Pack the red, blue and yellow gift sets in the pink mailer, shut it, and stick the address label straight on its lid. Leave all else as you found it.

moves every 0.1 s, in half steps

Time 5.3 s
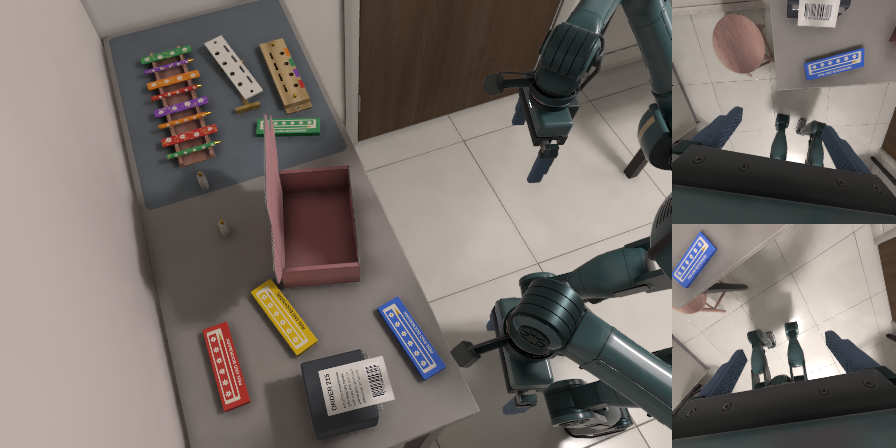C560 R576688393499600500494500600110e618647454 L555701304501600500495500600110e617659264

hold
R500496500 L500496500
R500488500e500488500 L500488500e500488500
R500476500e500472500 L500474500e500474500
R500464500e500462500 L500464500e500462500
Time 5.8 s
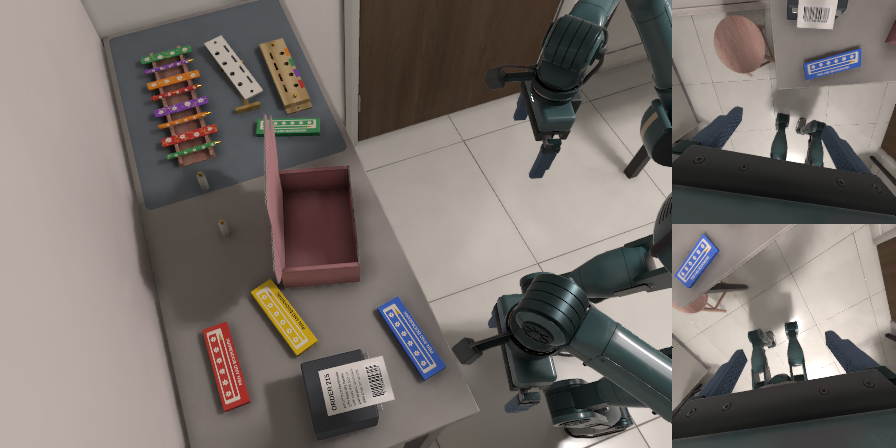C560 R576685393499600500495500600110e618644454 L555698304501600500495500600110e617656264

R500454500e499458498 L500456500e500458500
R500448500e499456498 L500450500e499456503
R500452500e499458498 L500450500e499456503
R500458500e500458500 L500456500e500458500
R500460500e500458500 L500460500e500458500
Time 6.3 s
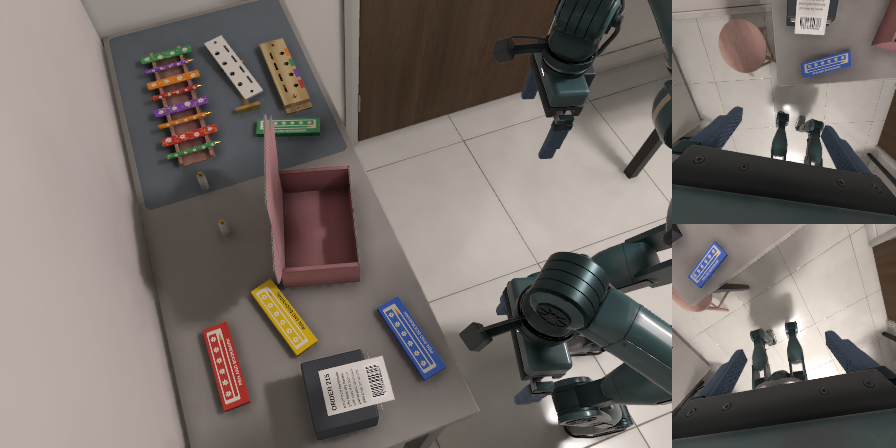C560 R576671393499600500494500600110e618633453 L555684304501600500495500600110e617644265

R500460500e500458500 L500462500e500460500
R500460500e500460500 L500460500e500460500
R500460500e500460500 L500460500e500460500
R500458500e500460500 L500458500e500460500
R500460500e500460500 L500460500e500460500
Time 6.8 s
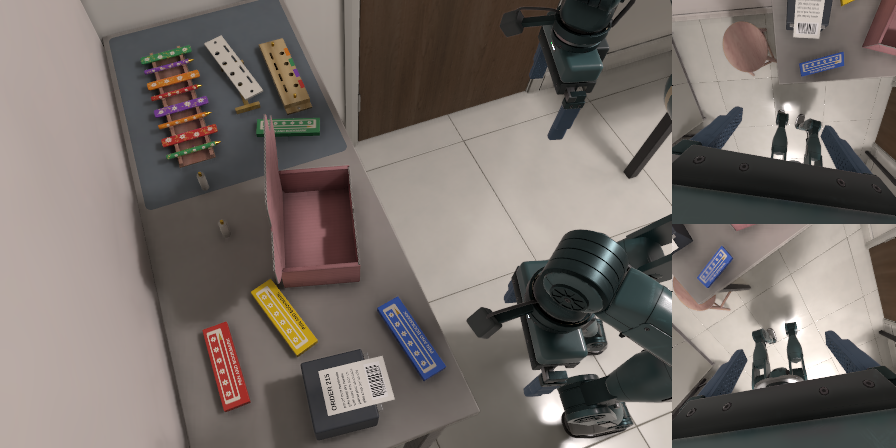C560 R576659393499600500495500600110e618621453 L555672304501600500495500600110e617632265

R500462500e500460500 L500462500e500460500
R500462500e500460500 L500462500e500460500
R500460500e500460500 L500462500e500460500
R500464500e500460500 L500464500e499462498
R500472500e499462503 L500472500e500464496
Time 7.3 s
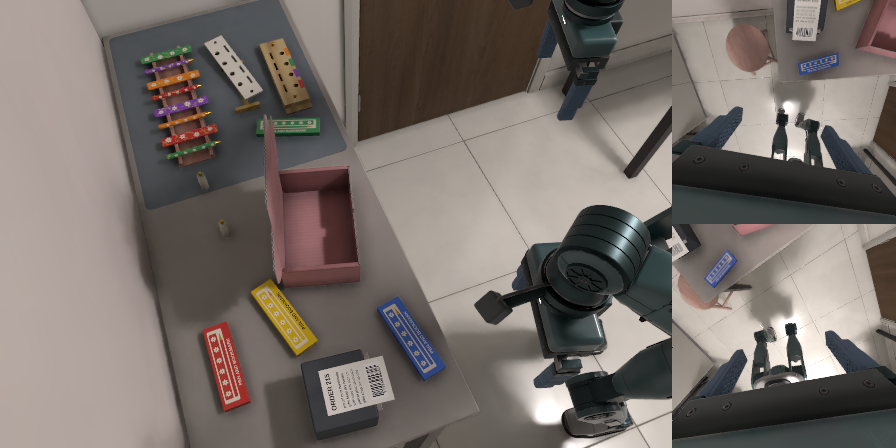C560 R576649393499600500494500600110e618610453 L555662304501600500495500600110e617621265

R500486500e499476503 L500484500e501476497
R500496500 L500496500
hold
hold
hold
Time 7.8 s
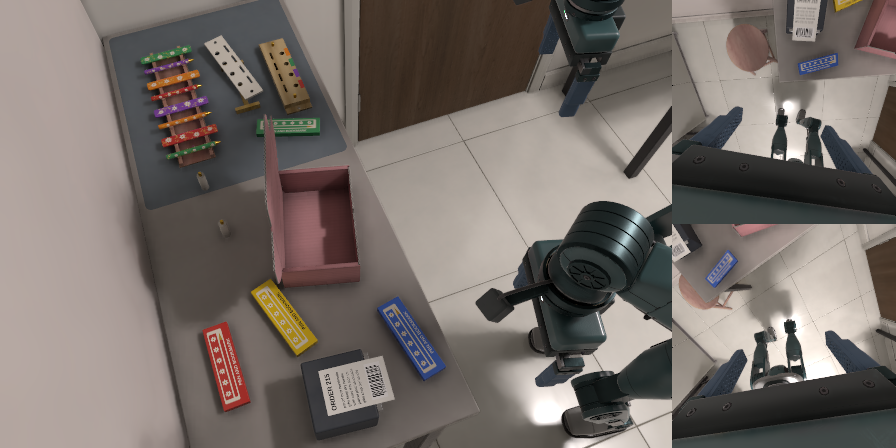C560 R576648393499600500494500600110e618607454 L555661304501600500495500600110e617618264

hold
hold
L500500504503500501500
L498502513507498500500
L499504522513496502500
L498506532518496503500e502504492
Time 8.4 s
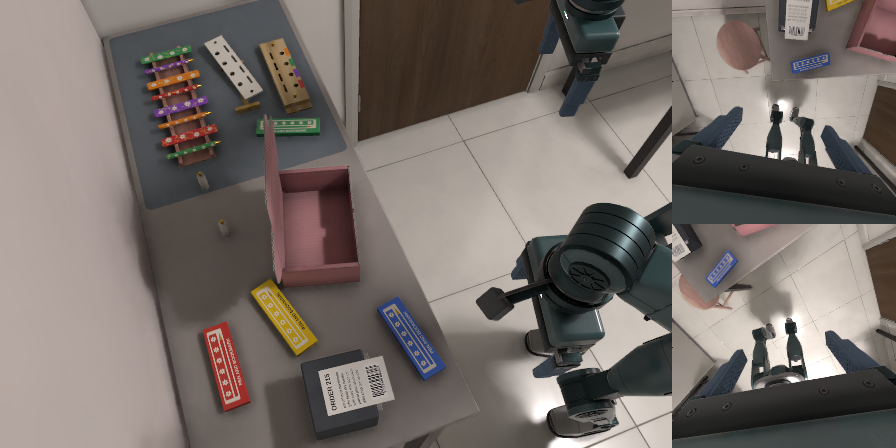C560 R576647393499600500494500600110e618607454 L555662308499600507493493600110e617619264

L500506542524494502500e504504491
L501504551530492503500e503508489
L500500558536488502500e503512486
L503492566541486498500e504512484
L502484573546482498500e503514482
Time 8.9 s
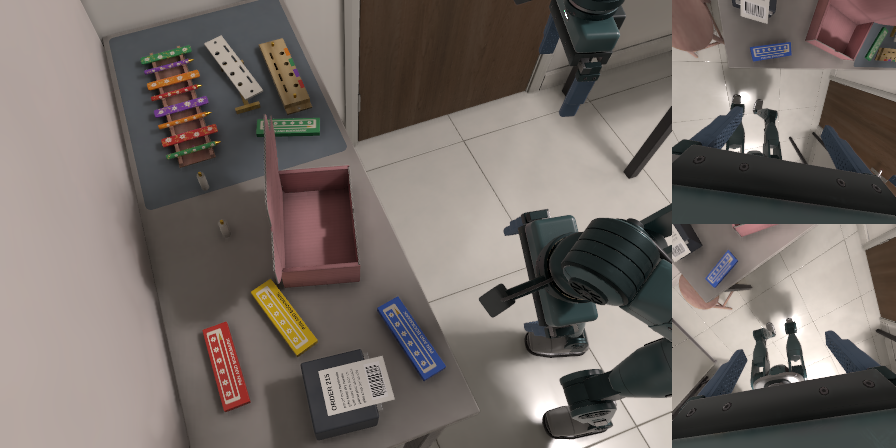C560 R576647393499600500494500600110e618607454 L555661324496592539483461590110e618621260

L503476575551478495500e506516480
L503466575556476492500e508518479
L502454573560472487500e507520477
L502442569563468481500e509522476
L497430558567466476500e511522475
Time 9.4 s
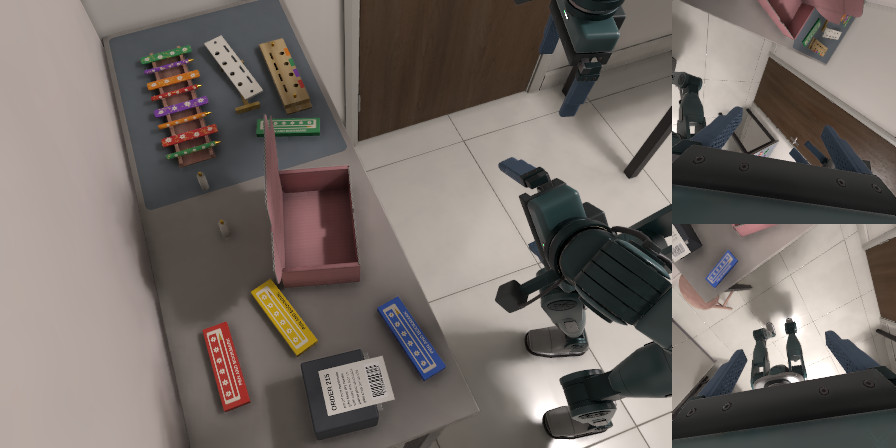C560 R576648393499600500495500600110e618607454 L556649344488559580455425549110e620626255

L492422545570464472500e511524475
L485418530570460465500e512526474
L478418513570458458500e512528474
L471422494570458453500e513526476
L464434480570458446500e514524477
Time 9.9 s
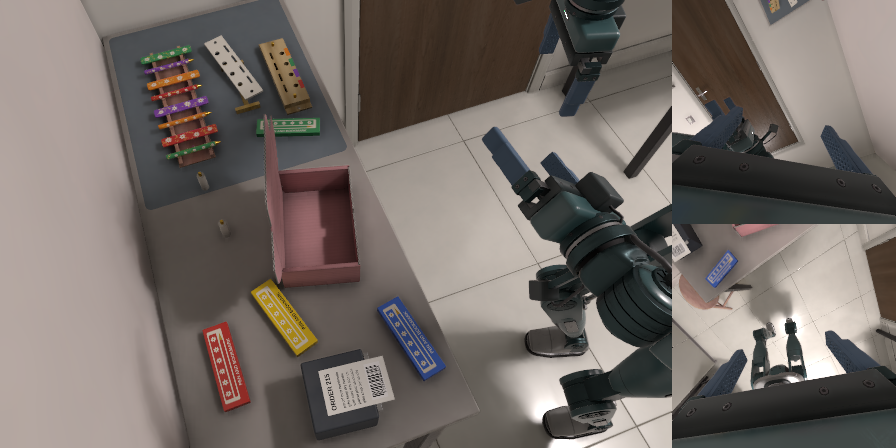C560 R576647393499600500494500600110e618607454 L550627348464507593423442475110e624633248

L458448474570458439500e510520482
L454468474567460429500
L453492477566462420500
L453518480565462414500
L453544477563460411500
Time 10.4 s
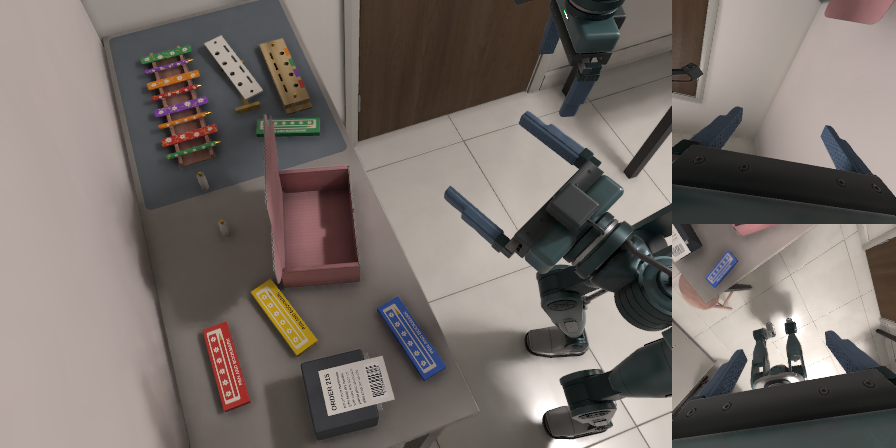C560 R576647393499600500494500600110e618607454 L537625342429495570433534434110e625635246

L454566462560456410500
L457586444557450412500
L468602428553444414500e493512500
L485614420548442417500e496520493
L504620418540442420500e499520491
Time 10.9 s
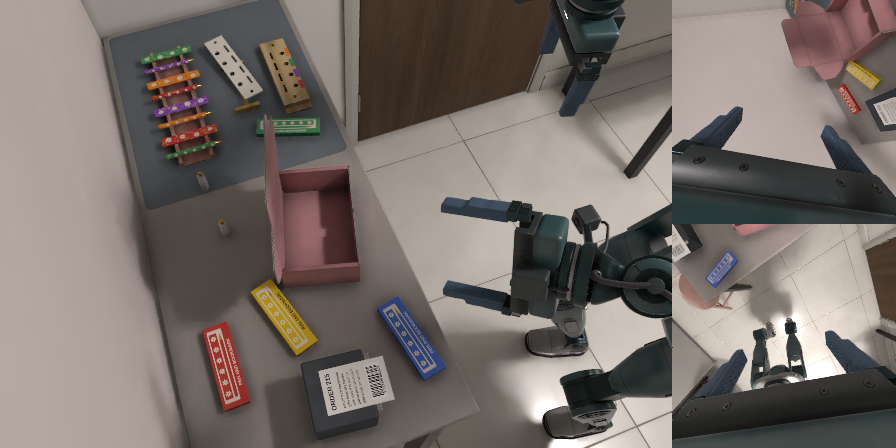C560 R576647393499600500494500600110e618607454 L529652324413535533519588457110e623637246

L526620423535444423500e501522490
L546616433530446426500
L561606442523450430500
L570596450516452434500e500518493
L577582458512456439500e499520494
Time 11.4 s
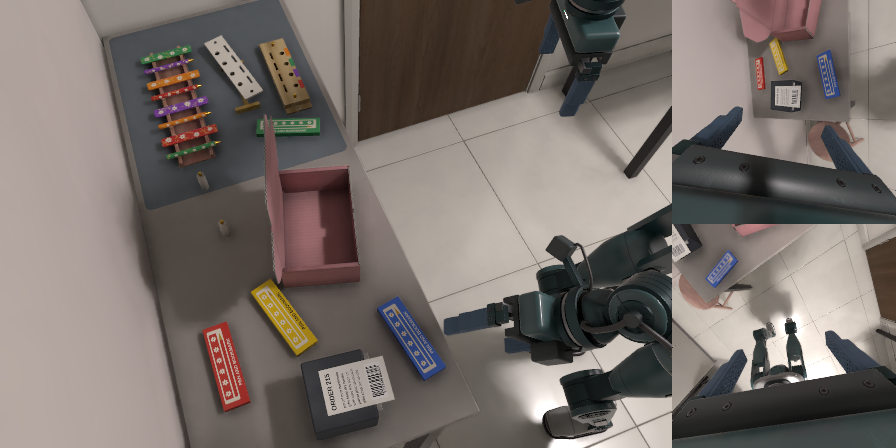C560 R576647393499600500494500600110e618607454 L543679309438578512578562499110e623642244

L582568465510462443500e501516495
L583552471506466448500e502510496
L579540476502472452500e499512498
L569530479498476459500e501512495
L560522483498480466500
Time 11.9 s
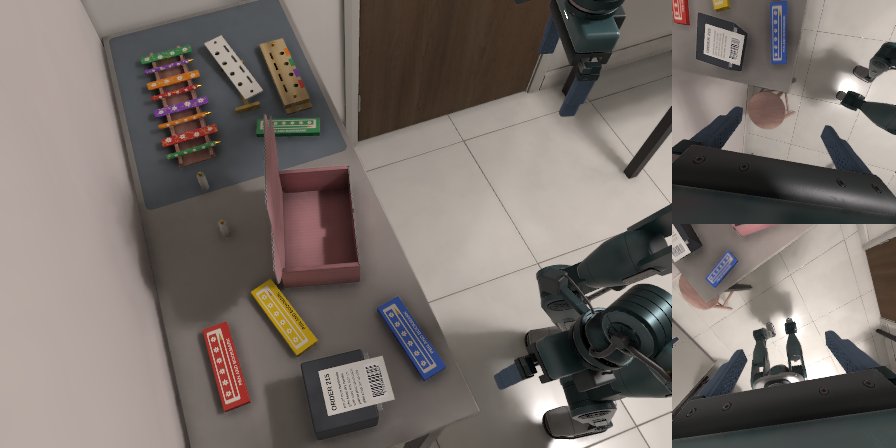C560 R576647393499600500494500600110e618607454 L567693301482598502594516531110e624646242

L553514487499484471500
L543510490497488476500
L530506491499492482500
L520502495500496488500
L510500497499498494500
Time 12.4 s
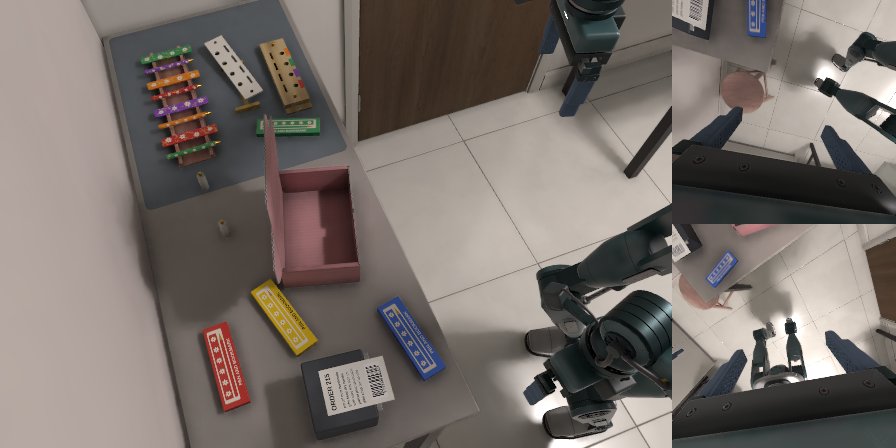C560 R576647393499600500494500600110e618607454 L576695298500600501592500539110e625647242

L502500499
hold
hold
hold
R501502495497502499500
R502504487492504498500
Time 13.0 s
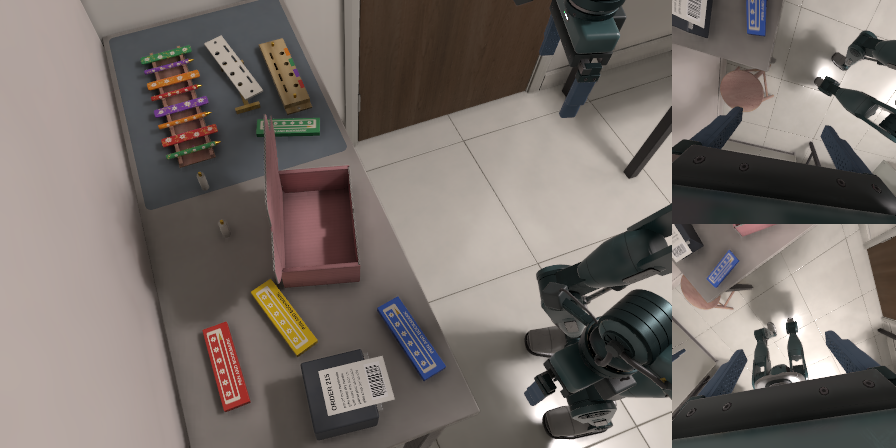C560 R576648392500600498496501600110e618607454 L576695298500600500592500539110e624647242

R503504477486506497500
R505504466482508497500
R507504458478510495500
R509502450470514490500e495508508
R510498443465518488500e496510509
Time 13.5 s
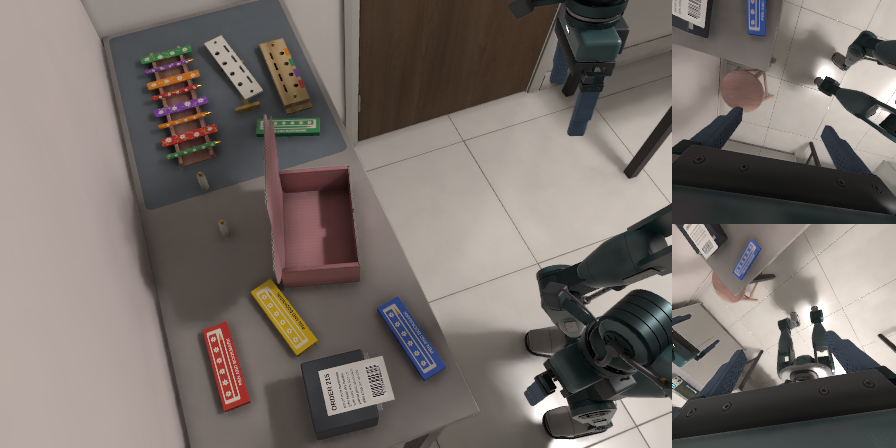C560 R578649381505597476507523597110e616609455 L576695298500600500592500539110e624647242

R512492434460522484500e495512510
R512484427457526479500
R513474424454530474500
R510464424451534469500
R505452427448538461500e492520514
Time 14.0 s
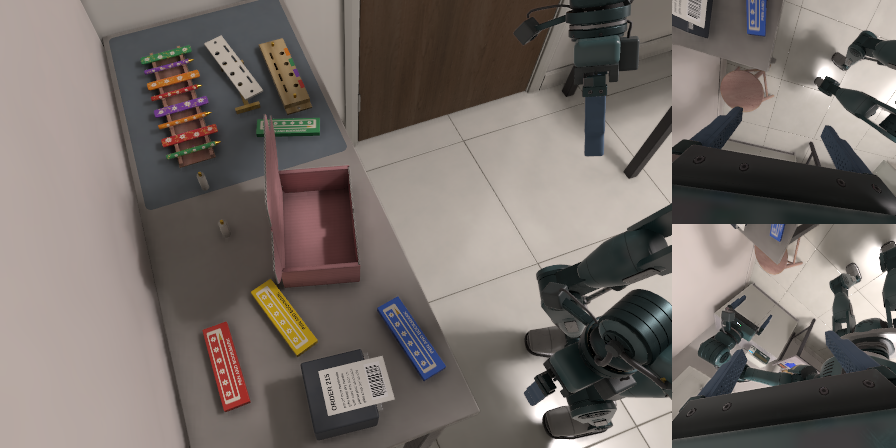C560 R581642360514575436542555573110e613614458 L576695298500600500592500539110e624647242

R498440431447542455500e495518515
R489430439445546447500e493522519 L500500500
R479422450443546441500
R464418463444548434500
R450418479444548426500
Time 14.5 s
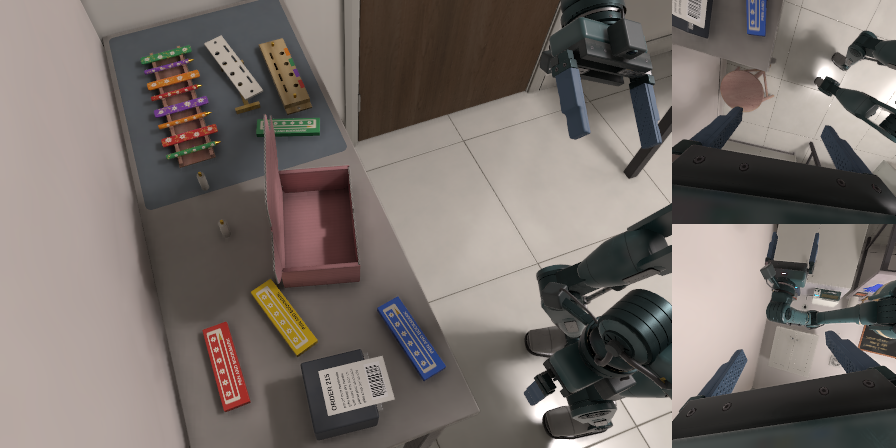C560 R576621346505525403591538515110e611620463 L576695298500600500592500539110e624647242

R434424495445548421500
R421436513447548415500
R409452532443548410500
R401474546444548408500
R398500559448546406500
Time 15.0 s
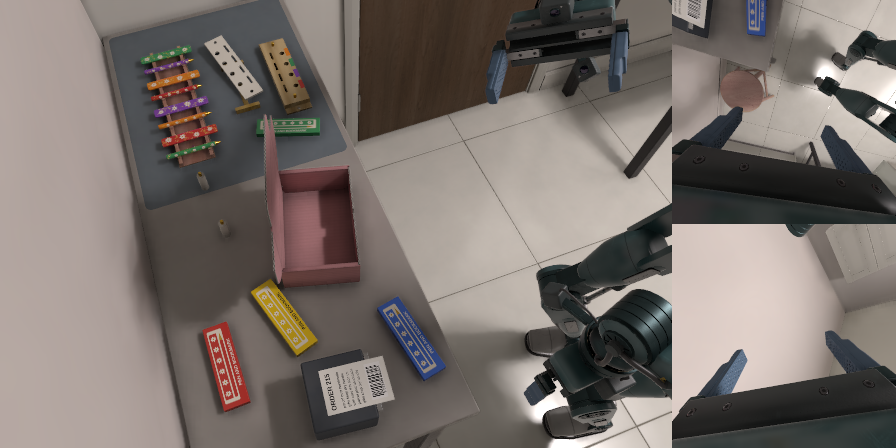C560 R552608354463487408583451473110e609628468 L576695299500600500592500539110e624647242

R399524568449546404500
R407550575449546404500
R420574581449546404500e497536518
R436594583454548404500e499536517
R455612581457548407500
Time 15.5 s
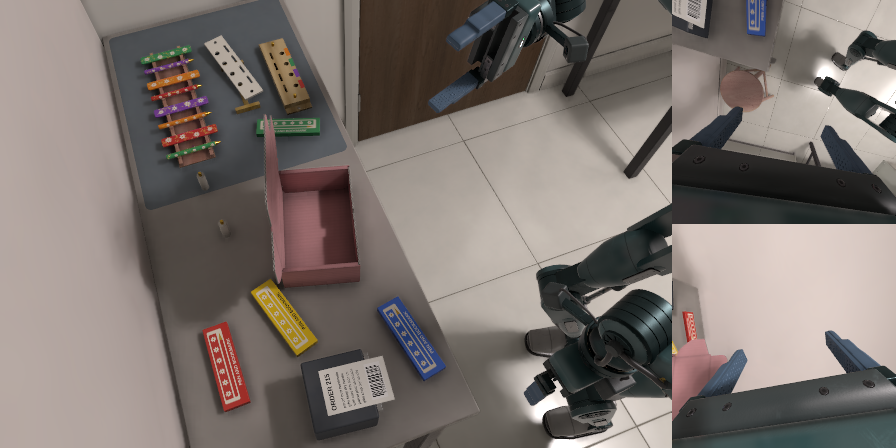C560 R529627375421507439496400493110e609636473 L576695298500600500592500539110e624647242

R477626575461548409500
R496632575465550411500
R517634574472552414500
R535632573481550418500
R550628568487548421500
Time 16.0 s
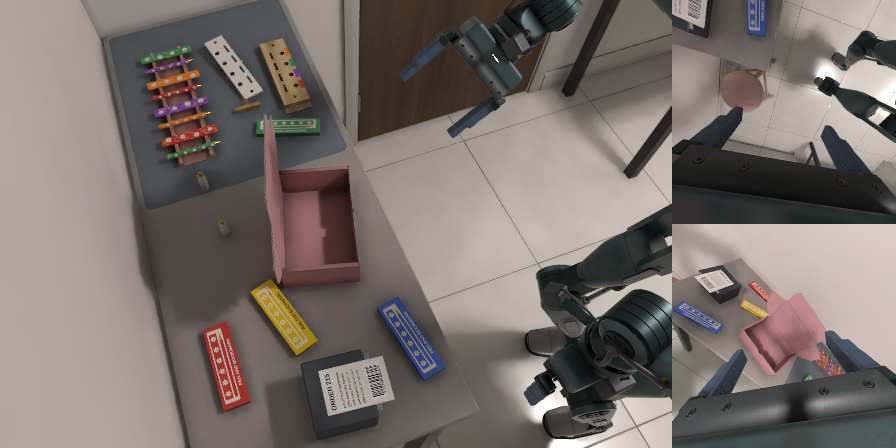C560 R532663395427561468432437537110e611642476 L576695298500600500592500539110e624647242

R563616562493546427500e501520509
R573600559497544434500
R577584554500540439500
R578568548504534444500
R576554541507530449500
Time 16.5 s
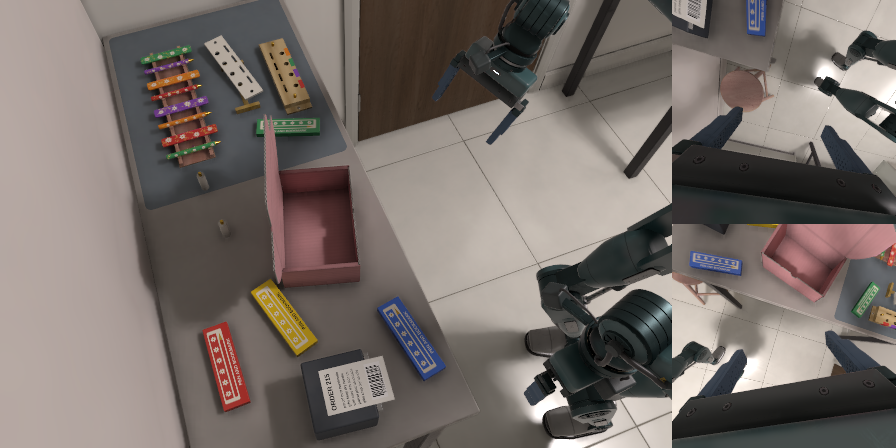C560 R553688410466593489427482566110e612646479 L576695298500600500592500539110e624647242

R572542534508526455500
R563530530507522461500
R553520526506518468500
R543514521506512475500
R533508513506508482500
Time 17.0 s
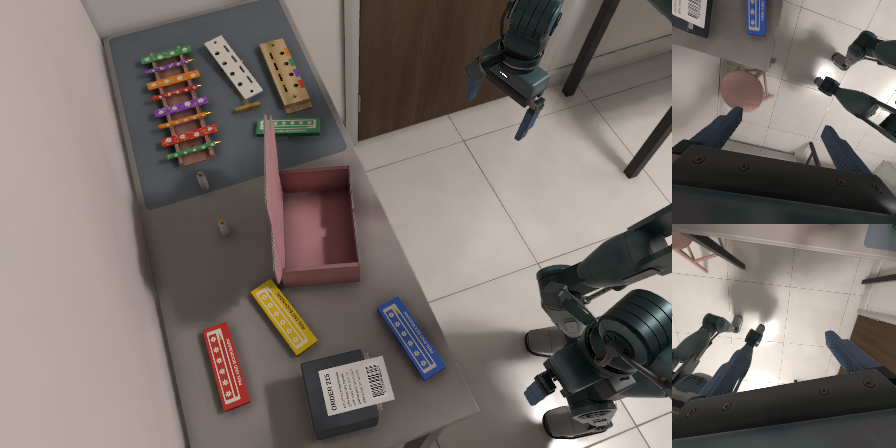C560 R568695418496600498437499578110e613648480 L576695298500600500592500539110e624647242

R521504508504506488500
R509502504503504493500
hold
R500500500
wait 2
B502500500
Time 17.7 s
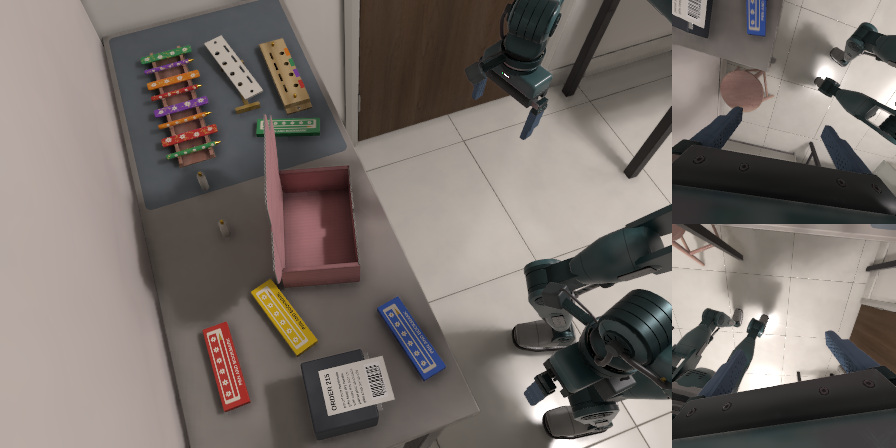C560 R570695418500600500439500579110e613648480 L576695298500600500592500539110e624647242

B508498500
B518495501
B529491502
B539488503
B548487503
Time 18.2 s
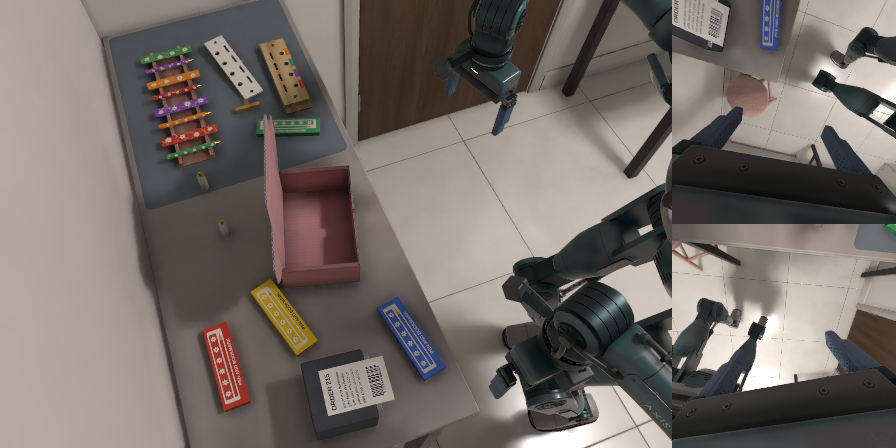C560 R555695421499600500438500579110e600648483 L562695301500600500592500539110e613647244

B554485503
B558484503
B561483503
B562482504
B561483504
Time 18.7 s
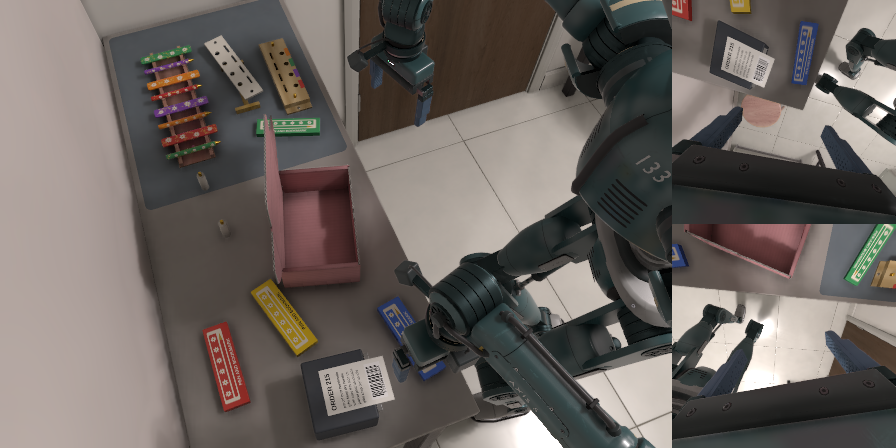C560 R520695427500600500437500578110e565648489 L528695307500600500591500541110e581647251

B557484503
B552485503
B546487503
B538489502
B528492501
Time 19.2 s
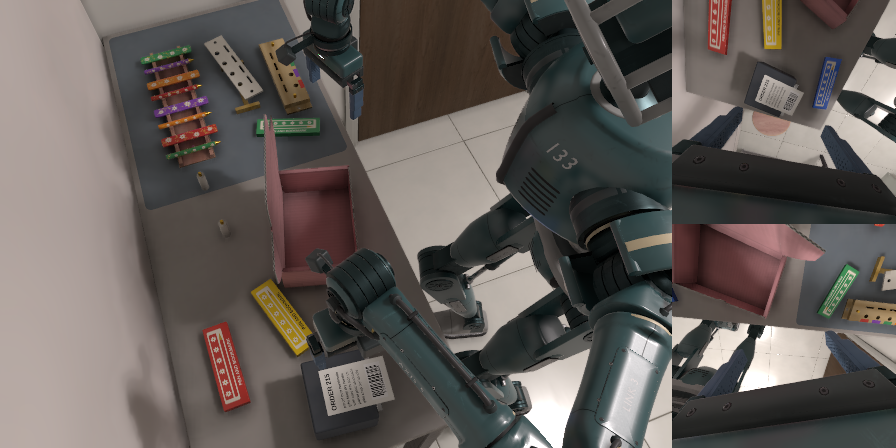C560 R493695432500600500437500577110e536648494 L502695312500600500591500542110e554647256

B518495501
hold
hold
hold
hold
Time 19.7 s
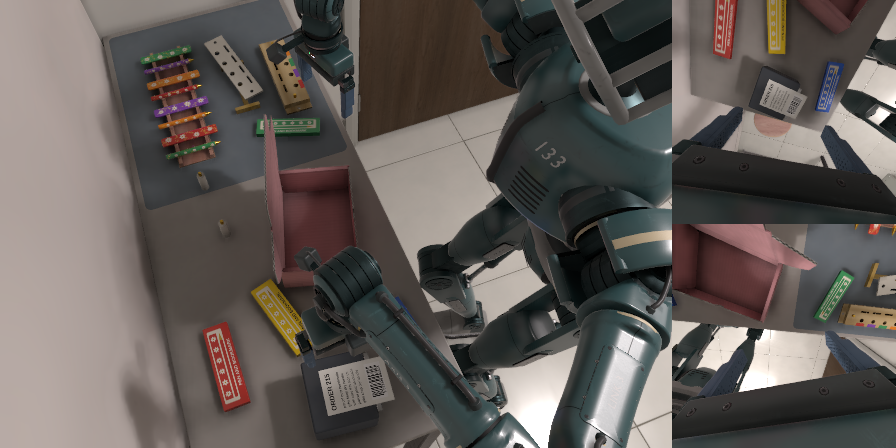C560 R491695432500600500436500577110e531648495 L500695312500600500591500542110e550647257

hold
hold
hold
R510508478500490500460 L479514504498500501460
R518518452500480500460 L454530509499502503460
